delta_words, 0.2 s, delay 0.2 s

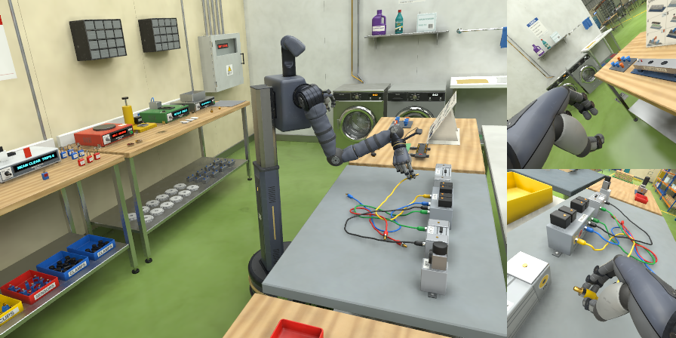R 680 697 1749, 34 93 -16, -41 -1 -91, 10, tips 13 34 124, 24 58 125, 5 60 126, -10 43 56, -22 42 51. L 478 535 2676, 27 94 23, -64 35 -68, 33, tips 15 -23 124, 23 -71 125, 6 -70 126, -10 -40 66, -21 -39 59. Base. Camera 778, -3 33 94, 100 8 0

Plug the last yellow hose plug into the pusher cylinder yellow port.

R right 2 down 3 cw 1 close 10t507527488i497487494m500484493r500500500l501500501 L left 1 close 1t500500500i500500500m500500500r500500500l500500499
